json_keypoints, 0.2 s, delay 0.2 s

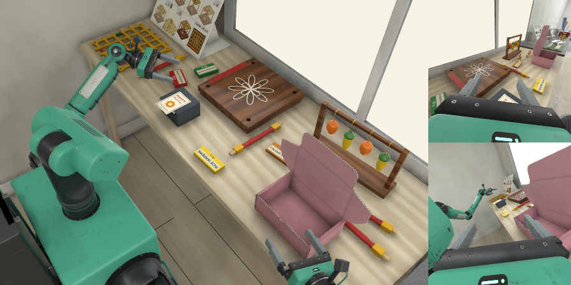R 442 -278 961, 26 96 -7, 93 -27 -25, 110. L 591 488 939, 65 -73 -21, -76 -63 -15, 81. Base. Camera -14 -568 1894, 40 53 -75, 80 -60 0
{"right": {"points": [410.9, -393.5, 969.6, 382.0, -260.3, 977.3, 502.8, -295.7, 944.8]}, "left": {"points": [513.2, 575.9, 964.4, 552.3, 456.0, 931.8, 629.3, 519.6, 946.9]}, "base": [0.0, 0.0, 0.000]}

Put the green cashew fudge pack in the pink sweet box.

{"right": {"points": [411.0, -393.6, 969.3, 382.0, -260.4, 977.1, 502.9, -295.8, 944.7]}, "left": {"points": [561.1, 609.0, 956.2, 621.0, 504.2, 907.3, 681.4, 585.0, 912.6]}, "base": [0.0, -0.2, 0.000]}
